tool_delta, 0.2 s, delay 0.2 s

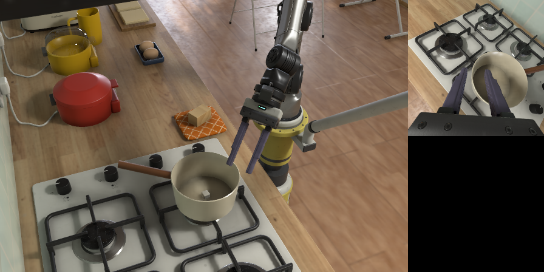R 84 676 688, -38 70 -60, -89 -10 44, 34. Camera 849, 1 66 76, 100 -1 0

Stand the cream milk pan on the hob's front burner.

R494500460500500500500
